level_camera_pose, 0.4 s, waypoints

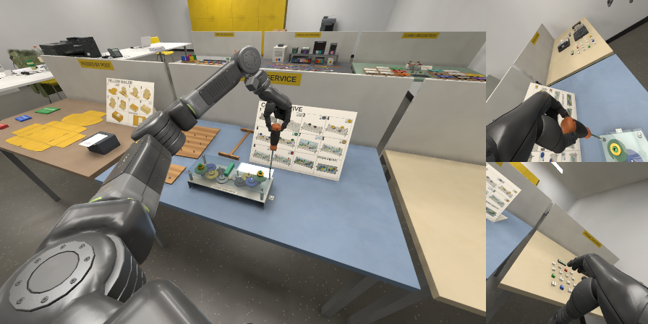R 566 370 -18, 24 91 35, 51 -42 75, 96, tips 15 -12 123, 21 106 124, 4 106 125, -13 107 122, -28 104 102. L 107 302 540, 0 100 1, -100 0 3, 12, tips 16 -27 124, 16 -62 126, 7 -45 62, -11 -43 56, -22 -42 51. Base. Head 37 38. Camera 592, -2 64 77, 100 3 0
R641592245524591535551458575096t500500500i500500500m500500500r500500500l500500500 L527575385500600501400500503012t500500500i500500500m500500500r500500500l500500500 B500500500 E500500

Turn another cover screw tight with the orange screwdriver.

R642592246524591535551458575096 L527575385500600500400500494000t501490498i501510497m500500501r501500501l501501500
